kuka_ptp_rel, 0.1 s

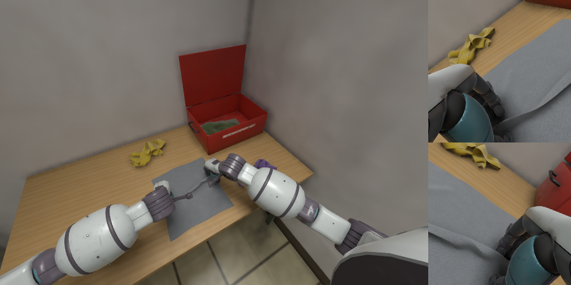R joints 24 35 -41 113 19 -66 30, 571 -108 819, 2 0 -100, 95 32 2, 30, tips 23 39 150, 30 87 153, 6 93 153. L joints 36 42 -66 122 4 -88 84, 497 116 819, 1 1 -100, -97 -26 -1, 33, tips 23 -36 151, 30 -86 153, 6 -93 153. Torso joints 563. Base. Head -12 45. Camera 115 -17 1545, 69 -15 -71, -21 -98 0

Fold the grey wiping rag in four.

R: PTP_REL {A1 0.03, A2 -0.03, A3 -0.01, A4 -0.09, A5 0.04, A6 0.02, A7 -0.03}
R: GRIP(58.4)
R: SET_thumb({thumb_x -0.2, thumb_y -7.4, thumb_z 0.6})
R: SET_index({index_x 0.0, index_y 4.7, index_z 0.8})
R: SET_middle({middle_x 0.0, middle_y 2.5, middle_z 1.3})
L: PTP_REL {A1 0.01, A2 -0.02, A3 0.01, A4 -0.08, A5 0.05, A6 0.04, A7 -0.03}
L: SET_thumb({thumb_x -0.7, thumb_y 2.1, thumb_z 1.2})
L: SET_index({index_x 0.0, index_y -0.6, index_z 1.5})
